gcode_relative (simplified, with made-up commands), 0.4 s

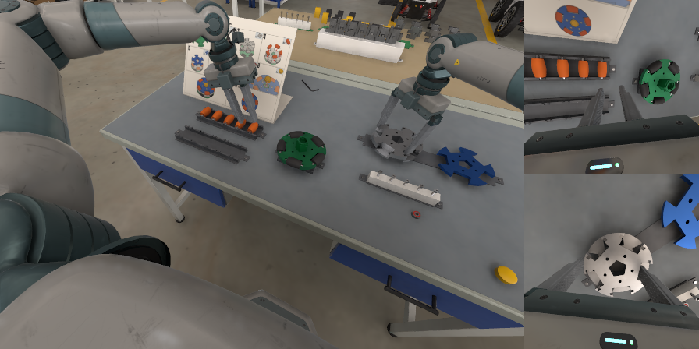R 780 -114 42, 0 0 -100, -70 -72 0, 122. L 585 319 99, 6 -26 -96, 19 -94 27, 35. Base. Camera 122 35 525, 54 27 -80, 45 -89 0

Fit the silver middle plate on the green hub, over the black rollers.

T1 G91 G1 X-0.7 Y-0.2 Z-0.2 A0.0 B0.0 C-0.5 S111.5
T2 G91 G1 X20.0 Y95.8 Z-7.6 A6.4 B1.3 C-4.8 S34.6
